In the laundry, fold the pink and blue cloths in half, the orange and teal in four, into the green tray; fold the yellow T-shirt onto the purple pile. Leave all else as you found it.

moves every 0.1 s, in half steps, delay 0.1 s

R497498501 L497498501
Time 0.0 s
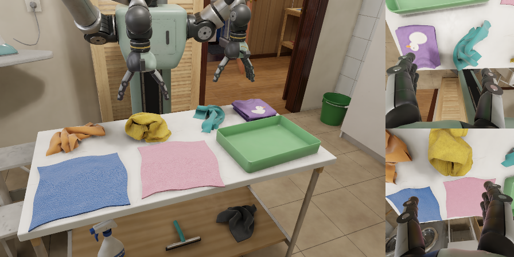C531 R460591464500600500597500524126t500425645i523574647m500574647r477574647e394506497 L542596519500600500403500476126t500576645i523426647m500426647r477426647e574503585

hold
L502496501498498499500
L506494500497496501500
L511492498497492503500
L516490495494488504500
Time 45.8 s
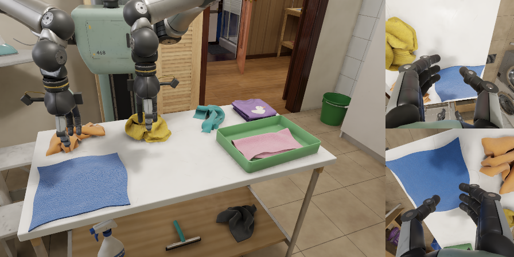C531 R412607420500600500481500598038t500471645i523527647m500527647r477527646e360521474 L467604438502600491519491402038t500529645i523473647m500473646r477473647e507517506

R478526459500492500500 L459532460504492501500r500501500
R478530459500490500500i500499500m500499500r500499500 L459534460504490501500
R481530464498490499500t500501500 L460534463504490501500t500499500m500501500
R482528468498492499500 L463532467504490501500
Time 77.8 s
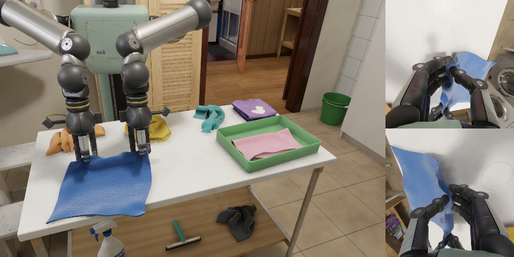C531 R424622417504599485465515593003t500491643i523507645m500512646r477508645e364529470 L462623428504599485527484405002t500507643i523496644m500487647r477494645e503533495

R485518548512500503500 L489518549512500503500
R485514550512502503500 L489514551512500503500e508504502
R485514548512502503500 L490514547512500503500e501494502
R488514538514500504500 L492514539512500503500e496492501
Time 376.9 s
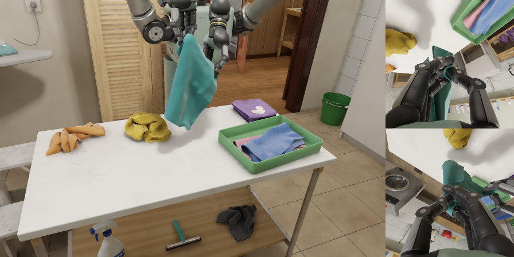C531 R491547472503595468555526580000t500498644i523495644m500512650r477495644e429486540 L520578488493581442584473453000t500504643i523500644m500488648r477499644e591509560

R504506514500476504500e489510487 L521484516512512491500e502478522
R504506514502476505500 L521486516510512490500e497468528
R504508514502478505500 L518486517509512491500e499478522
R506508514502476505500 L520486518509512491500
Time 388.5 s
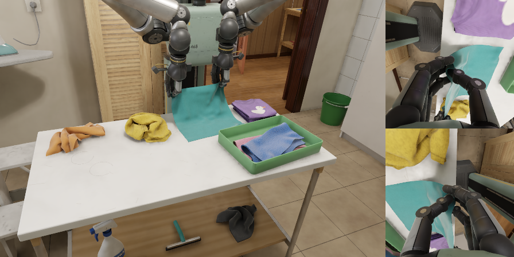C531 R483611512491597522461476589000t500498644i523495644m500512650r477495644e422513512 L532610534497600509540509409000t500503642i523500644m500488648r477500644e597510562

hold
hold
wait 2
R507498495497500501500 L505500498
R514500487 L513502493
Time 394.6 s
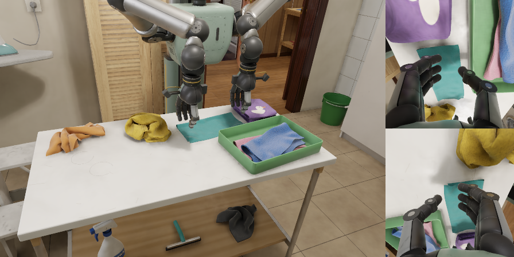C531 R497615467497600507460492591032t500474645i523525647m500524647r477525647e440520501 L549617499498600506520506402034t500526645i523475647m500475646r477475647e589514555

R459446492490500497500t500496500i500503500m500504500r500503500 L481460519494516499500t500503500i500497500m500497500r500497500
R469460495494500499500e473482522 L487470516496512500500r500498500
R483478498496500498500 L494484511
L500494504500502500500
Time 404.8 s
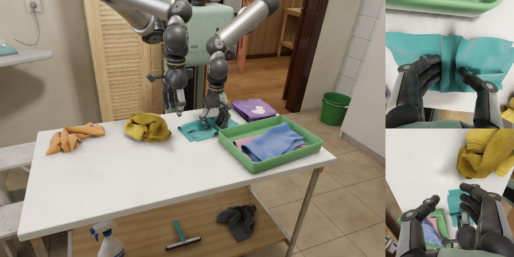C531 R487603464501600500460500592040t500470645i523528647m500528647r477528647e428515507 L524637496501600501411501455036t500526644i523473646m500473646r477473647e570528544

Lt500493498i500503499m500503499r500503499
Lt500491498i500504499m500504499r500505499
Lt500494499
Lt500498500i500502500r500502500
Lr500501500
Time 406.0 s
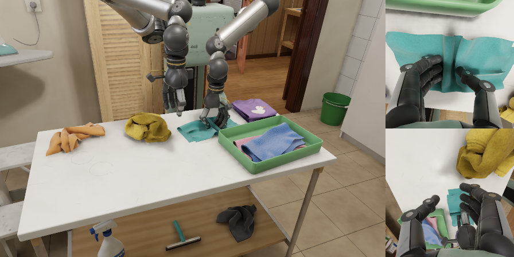C531 R487603464501600500460500592040t500470645i523528647m500528647r477528647e428515507 L523637496501600501411501455028t500521644i523476646m500476646r477477646e570528544

L493502501
L491502500
L492502498
L492502498
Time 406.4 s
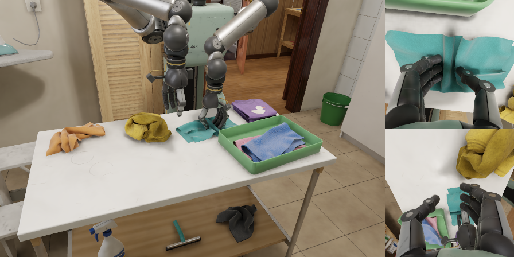C531 R487603464501600500460500592040t500470645i523528647m500528647r477528647e428516507 L522637495501600501411501455028t500522644i523476646m500476647r477477646e568529543

L494502499
L493502501
L491502500
L491502500
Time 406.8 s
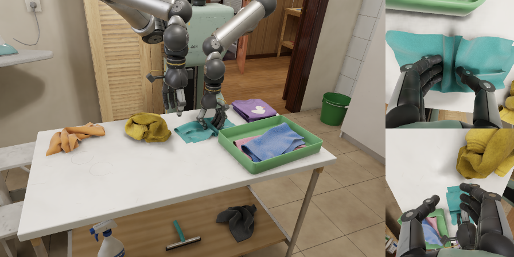C531 R487603464501600500460500592040t500470645i523528647m500528647r477528647e428516507 L520637494501600501411501455028t500522644i523476646m500476647r477477646e567529543

L496502500
L497502501
hold
hold
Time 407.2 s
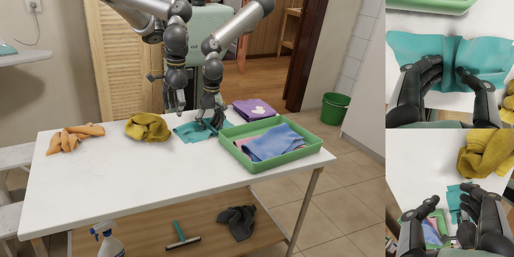C531 R487603464501600500460500592040t500470645i523528647m500528647r477528647e428516507 L519637494501600501411501455028t500522644i523476646m500476647r477477646e566530543

hold
Lt500502500r500499500
Lt500505500i500498500m500499500r500498500
Lt500506500m500498500r500497500
Lt500506500i500497500m500498500
Lm500498500
Lt500504501i500497501m500497501r500498501
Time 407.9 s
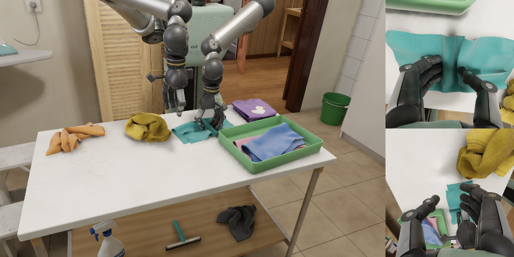C531 R487603464501600500460500592040t500470645i523528647m500528647r477528647e428516507 L519638493501600501411501455034t500526644i523475646m500475646r477475646e566530543

L503502504t500505501i500495501m500495501r500497501
L504502505i500495501
Lt500506500i500493500m500493500r500495500
L504502505t500504500i500494501r500496500
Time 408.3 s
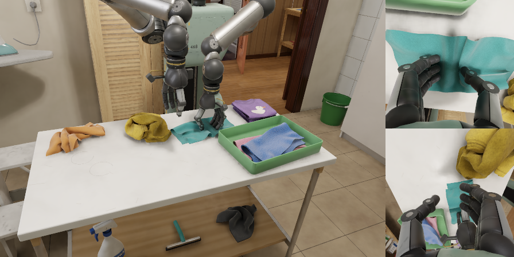C531 R487603464501600500460500592040t500470645i523528647m500528647r477528647e428515507 L519637494500600501411501455041t500531645i523472646m500472647r477473647e566529543

L504502505t500507500i500492501m500492500r500493500
L504502505t500505500
L504502505t500507499i500491500m500492500r500492500
L504502505t500503500i500491500
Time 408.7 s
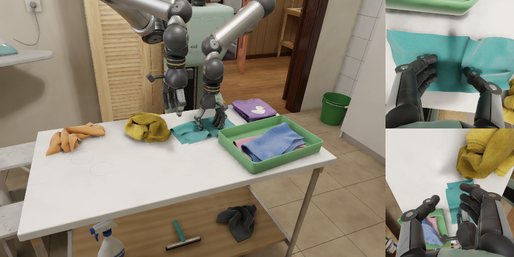C531 R487603464501600500460500592040t500470645i523528647m500528647r477528647e429515507 L519637494501600501411501455054t500537645i523467647m500465646r477467646e566529543

L504502505i500490500m500493500r500493500
Lt500501500i500491500m500494500r500493500
L504502505m500495500r500493500
Lt500503500i500493500m500495500r500494500
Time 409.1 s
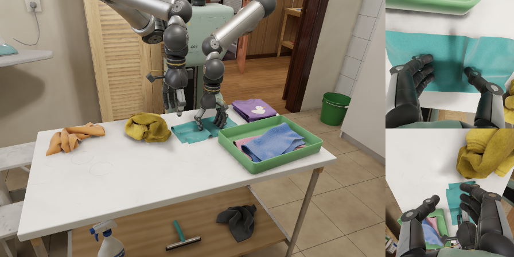C531 R487603464501600500460500592040t500470645i523528647m500528647r477528647e429515507 L520637494501600501411501455063t500539645i523459646m500459646r477460646e567529543

L505502503r500495500
Lt500504500i500495500m500496500r500495500
L504502505i500496500
L504500505t500504500i500496500m500497500r500496500
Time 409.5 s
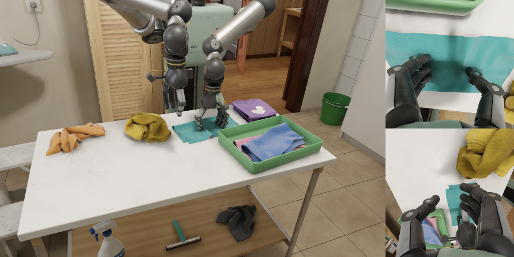C531 R487603464501600500460500592040t500470645i523528647m500528647r477528647e428515507 L520638494501600501411501455070t500542645i523454646m500455646r477455646e567529543

L504500505t500504500i500496501m500497501r500496500
Lr500496500
L504502505t500504500i500496500m500497500r500496500
L504502505t500504500i500497500m500497500r500499500
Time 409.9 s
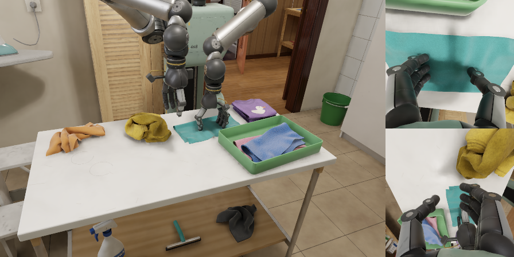C531 R487603464501600500460500592040t500470645i523528647m500528647r477528647e428515507 L521637495501600501411501455076t500545645i523451647m500452647r477451646e568529543

Lt500504500i500495500m500496500
L504502505i500496500
Lt500503500i500496500m500496500
Lm500497500
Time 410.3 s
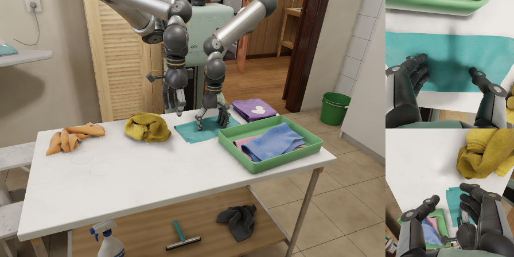C531 R487603464501600500460500592040t500470645i523528647m500528647r477528647e428515507 L521638495501600501411501455082t500549645i523449646m500449647r477451646e568529543

Li500498500m500498500
Li500499500m500499500
Li500500501
Li500501500m500501500
hold
Li500499500m500499500r500501500
L501502503500500500500t500496500i500502500m500502500r500503500
L501502503501500498500t500494500i500503500m500503500r500504500
L501500503501500498500
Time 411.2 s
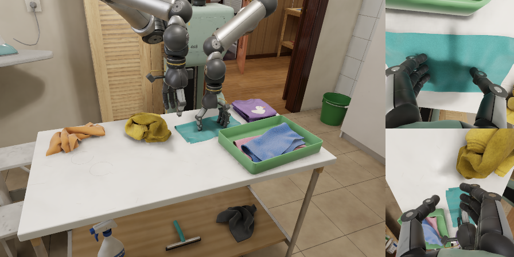C531 R487603464501600500460500592040t500470645i523528647m500528647r477528647e429515507 L521638495502600501411502455083t500550645i523448646m500449646r477452646e568529543

L501502503501500498500t500496500
L503502504502500496500
Lt500499500
L503502504t500504500m500499500r500496500
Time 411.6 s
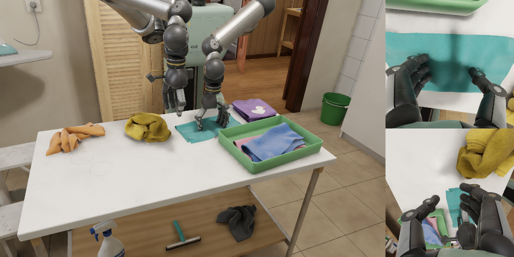C531 R487603464501600500460500592040t500470645i523528647m500528647r477528647e428515507 L521637495503600502411503455079t500548645i523451646m500451646r477454646e566529543

Lt500505500
hold
Lm500501500r500499500
Lm500501500
Lt500500501i500502500m500502500r500502500
Lt500499500
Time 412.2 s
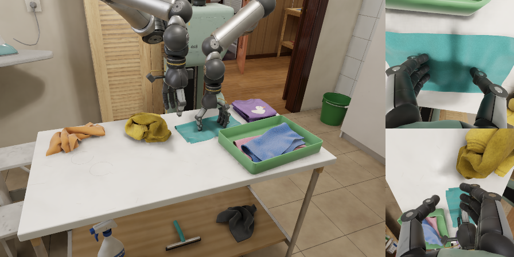C531 R487603464501600500460500591040t500470645i523528647m500528647r477528647e429516507 L522638495503600502411503455082t500551645i523451646m500451646r477451646e566529543

Lt500498500m500502500r500502500e498512495
Lt500498500
Lt500494500i500503500m500503500r500503500
Lt500498500
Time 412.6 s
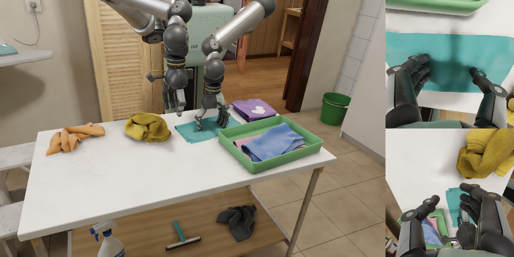C531 R487603464501600500460500592040t500470645i523528647m500528647r477528647e428515507 L521637495503600502411503455079t500549645i523453646m500453646r477453646e567530543

Li500501500m500501500r500502500
Lt500494500i500503500m500503500r500504500
Lt500497500i500503500m500503500
Lt500499500i500501500m500501500r500501500
Lt500495500i500503500m500503500r500503500
Lt500498500i500502500m500502500r500502500
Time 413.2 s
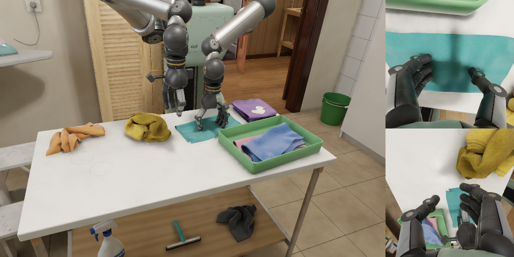C531 R487603464501600500460500592040t500470645i523528647m500528647r477528647e428515507 L521637495503600502411503455073t500547644i523456646m500457646r477457646e567530543

Lt500495500i500504500m500504500r500504500
L503502504502500496500t500497500i500501500m500501500r500501500
Lt500491500i500504500m500503500r500503500
Lt500486500i500506500m500506500r500506500
Lt500484499i500507500m500507500r500507500
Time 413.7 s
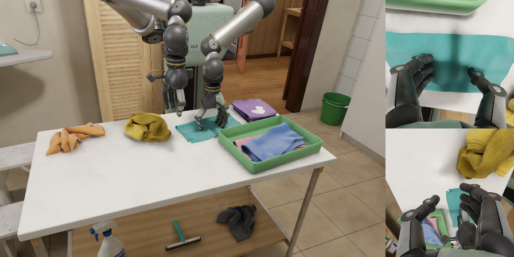C531 R487603464501600500460500592040t500470645i523528647m500528647r477528647e428515507 L521637495504600502411504455066t500544644i523460646m500460646r477461646e566530543

Lt500486498i500507499m500508499r500508499
Lt500488498i500508499m500508499r500508499
Lt500493500
Lt500497501i500504500m500504500r500504500
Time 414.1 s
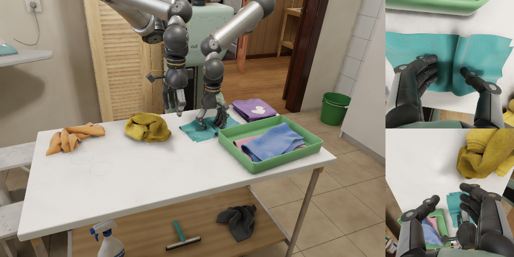C531 R487603464501600500460500592040t500470645i523528647m500528647r477528647e428515507 L521638495504600502411505455042t500529643i523469646m500469646r477470646e566530543

Lt500500501i500503500m500503500
Li500502501r500502501
Lt500501501m500501501
L501502503
Lt500501501
Li500501500m500501500r500501500
hold
Lt500503501i500499500m500499500r500499500
Lt500506501i500495500m500495500r500495500
Lt500508501i500493500m500493500r500493500
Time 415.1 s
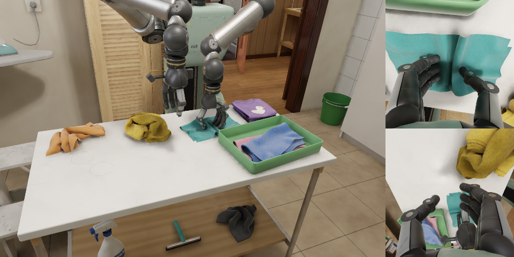C531 R487603464501600500460500592040t500470645i523528647m500528647r477528647e428515507 L521637495504600502411505455038t500528644i523472646m500473647r477473646e565530543

Lt500509501r500493500
Lt500509501m500496500r500496500
Lt500509501
Lt500509501
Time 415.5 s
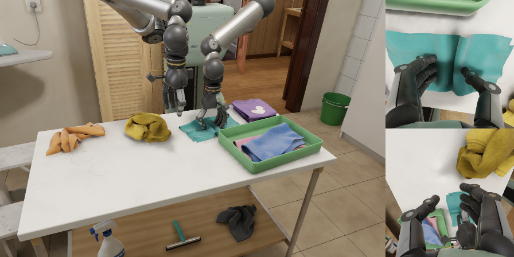C531 R487603464501600500460500592040t500470645i523528647m500528647r477528647e429515507 L522637495504600502411505455048t500532644i523466646m500466647r477466646e566530543

Lt500506501i500501500m500501500r500501500
Lt500505501
Lt500501501
Lt500499500
Lt500494500i500503500m500503500r500503500
Lt500498500i500501500m500502500r500502500
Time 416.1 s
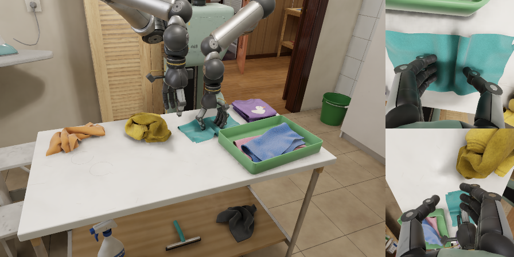C531 R487603464501600500460500592040t500470645i523528647m500528647r477528647e428515507 L521637495504600502411504455052t500536645i523467646m500466647r477466646e566530543

Lt500496500i500502500m500502500r500502500
Lt500491498i500505499m500505499r500505499
Lt500488498i500507499m500506499r500506499
Lt500488498i500507499m500506499r500506499
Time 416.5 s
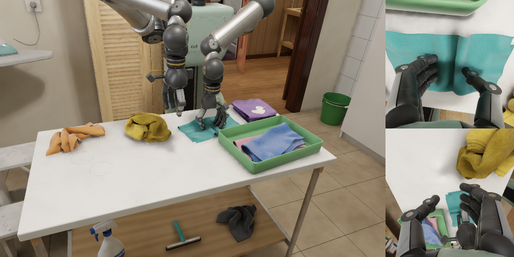C531 R487603464501600500460500592040t500470645i523528647m500528647r477528647e428515507 L521637495504600502411504455046t500533644i523469646m500469646r477469646e566530543

Lm500505500r500505500
Lt500496500i500503500m500504500r500504500
Li500502500
Lt500501501i500501500m500501500r500501500
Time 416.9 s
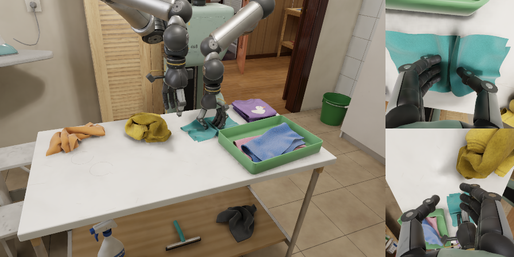C531 R487603464501600500460500592040t500470645i523528647m500528647r477528647e428515507 L521638495504600503411505455030t500522643i523475645m500475646r477475646e565530542

Lt500504502i500499501m500499501r500499501
Lt500505502i500498501m500498501r500498501
Lt500504502i500499501m500500501r500499501
Lt500504502
Lt500502502i500501500m500502500r500502500
Lt500500501
Lt500495499i500504499m500504499r500504499
Lt500493498i500505499m500505499r500505499
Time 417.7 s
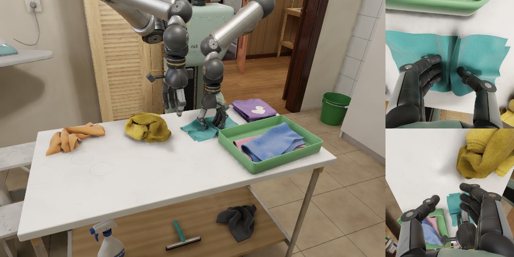C531 R487603464501600500460500592040t500470645i523528647m500528647r477528647e428515507 L521637495504600502411505455029t500523644i523475647m500476647r477476647e565530543

Lt500493498i500505499m500505499r500505499
Lm500504499
Lt500496499i500503499m500504499r500504499
Lt500497500i500503500
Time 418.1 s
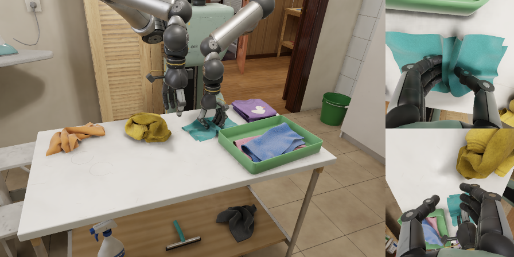C531 R487603464501600500460500592040t500470645i523528647m500528647r477528647e428515507 L521638495504600503411505455018t500517642i523480645m500481646r477481646e565530542

Lt500496500i500503500m500503500
Lt500495499i500503500m500503500r500503500
Lt500494499i500504500m500504500r500504500
hold
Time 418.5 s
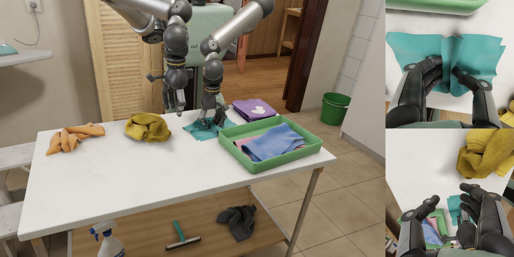C531 R487603464501600500460500592040t500470645i523528647m500528647r477528647e428515507 L521638495504600503411505455012t500513642i523483645m500484645r477483645e565530542

Lt500495499i500504500m500504500r500504500
Lt500497500
Lm500503500r500503500
Li500502500
Li500502500m500503500r500502500
Li500502500
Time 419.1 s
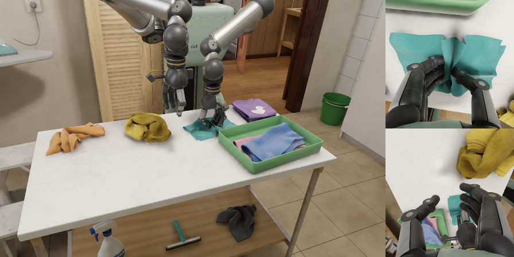C531 R487603464501600500460500592040t500470645i523528647m500528647r477528647e428515507 L521638495505600503411505455004t500509642i523487645m500487646r477488645e565530542

Lt500496499i500503499m500504499r500503499
Lt500494498i500504499m500506498r500504499
Lt500493498
Li500503499r500503499
L501500503501500498500t500493497i500503499m500506498r500503499
Lm500507498
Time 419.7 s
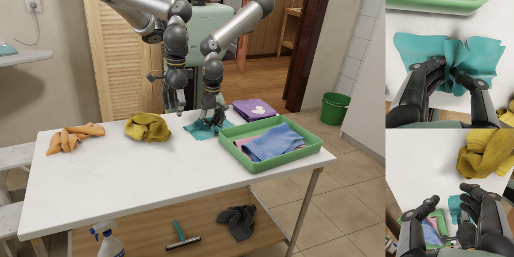C531 R487603464501600500460500592040t500470645i523528647m500528647r477528647e428515507 L521638495504600503411505455002t500508642i523491645m500488646r477491645e565530542

hold
hold
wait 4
L502498501499500502500
L504494502
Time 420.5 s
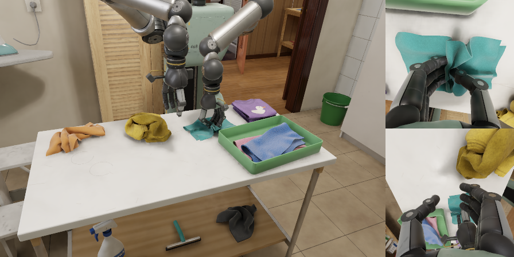C531 R487603464501600500460500592040t500470645i523528647m500528647r477528647e428515507 L521638495505600503411506455002t500507642i523492644m500488646r477492645e564530542

L503486504498500504500
L501480503497500505500
L501478503497500505500i500501500r500502500
L501476503
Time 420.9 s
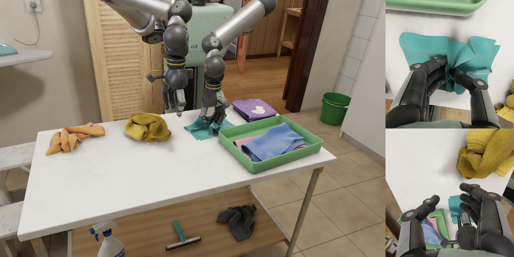C531 R487603464501600500460500592040t500470645i523528647m500528647r477528647e428515507 L521635495502600502411503455001t500507642i523493644m500488646r477493644e567528543

L501472503498500504500
L501470503i500501500m500508498
L504470502499500502500t500494497
L501468503
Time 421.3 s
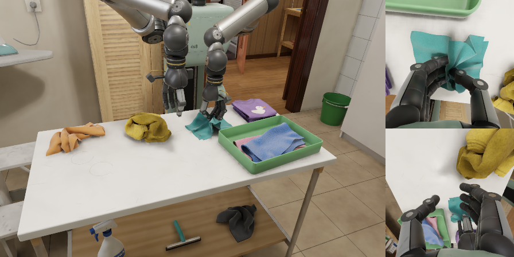C531 R487603464501600500460500592040t500470645i523528647m500528647r477528647e428515507 L521629495500600501411501455001t500507642i523493644m500488646r477494645e570525545

L501464503t500493497r500502499
L501460503
L501458503
L501456503i500502499
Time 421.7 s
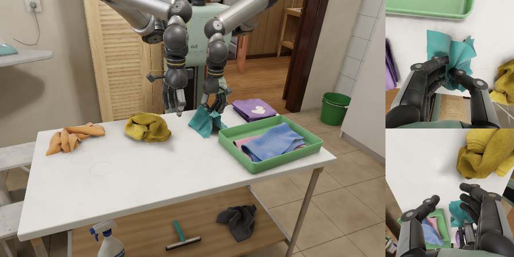C531 R487603464501600500460500592040t500470645i523528647m500528647r477528647e428515507 L521621495500600501411500455001t500506642i523493644m500488647r477494644e570521547

L501454503i500502500
L501452503
L501448503
L501448503m500509497
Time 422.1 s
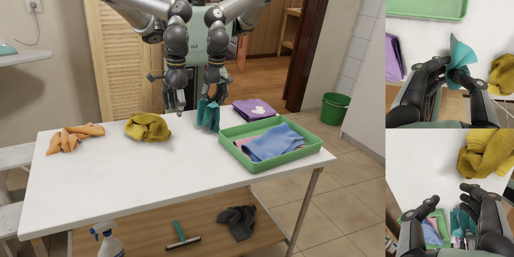C531 R487603464501600500460500592040t500470645i523528647m500528647r477528647e428515507 L521611495500600501411501455001t500506642i523495645m500488647r477495644e570516550

L501458503
L501470503t500493497
L500482504
hold
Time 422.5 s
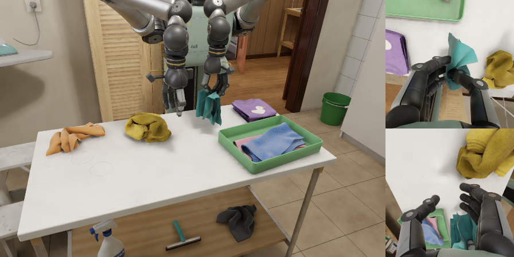C531 R487603464501600500460500592040t500470645i523528647m500528647r477528647e428515507 L521603495500600501411501455000t500506642i523495645m500488647r477495644e569511553

hold
hold
Lr500502500
hold
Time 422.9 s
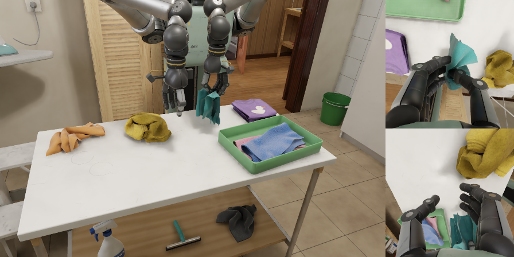C531 R487603464501600500460500592040t500470645i523528647m500528647r477528647e428515507 L521603495500600501411501455000t500506642i523495645m500488647r477495644e568511553

hold
hold
hold
hold
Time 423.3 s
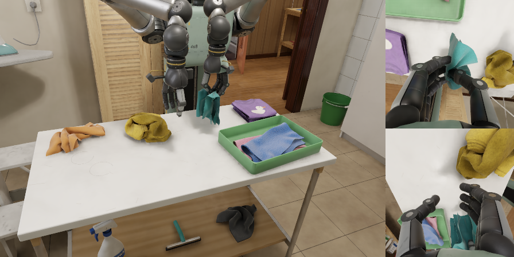C531 R487603464501600500460500592040t500470645i523528647m500528647r477528647e428515507 L521603495500600501411501455000t500506642i523495645m500488647r477496645e568511553

hold
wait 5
L509496500499494502500
L518492496496488503500
L527486492496482503500
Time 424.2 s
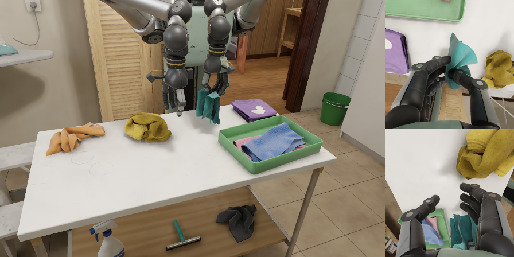C531 R487603464501600500460500592040t500470645i523528647m500528647r477528647e428515507 L522603495500600501412500453000t500506642i523495645m500488647r477496645e569511553

L534484491496476503500
L535484489496476503500
L536484488496476503500
L536484488498474504500
